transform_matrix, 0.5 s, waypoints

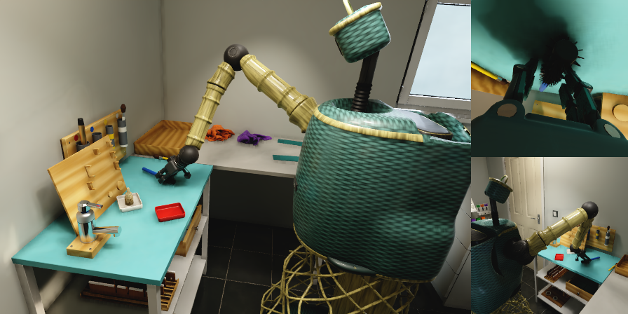R 772 -378 32, 61 -36 -71, 51 86 0, 52. Base. Camera 380 900 731, 3 -91 -40, -100 -7 7
matrix: -0.609 0.506 0.611 0.772 0.360 0.863 -0.356 -0.378 -0.707 0.003 -0.707 0.032; gripper: 0.052
base: 0.000 0.000 0.000

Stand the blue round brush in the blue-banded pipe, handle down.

matrix: -0.609 0.505 0.612 0.772 0.359 0.863 -0.355 -0.378 -0.707 0.004 -0.707 0.032; gripper: 0.012
